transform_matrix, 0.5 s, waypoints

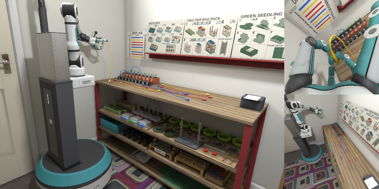R 484 227 1150, 91 -24 -35, -36 1 -93, 22, tips 0 -19 132, 113 -36 129, 12 15 133, -12 15 133, -113 -37 129. Base. Camera -622 -1312 1173, 71 65 -27, 68 -74 2
matrix: -0.226 -0.356 0.907 0.484 -0.971 0.008 -0.239 0.227 0.078 -0.934 -0.348 1.150; gripper: 0.022; thumb: 0.000 -0.019 0.132; index: 0.113 -0.036 0.129; middle: 0.012 0.015 0.133; ring: -0.012 0.015 0.133; little: -0.113 -0.037 0.129
base: 0.000 0.000 0.000

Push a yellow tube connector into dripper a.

matrix: -0.227 -0.357 0.906 0.484 -0.971 0.008 -0.240 0.226 0.079 -0.934 -0.349 1.149; gripper: 0.007; thumb: 0.000 -0.019 0.133; index: 0.113 -0.037 0.128; middle: -0.002 0.011 0.126; ring: 0.001 0.016 0.128; little: -0.113 -0.037 0.130
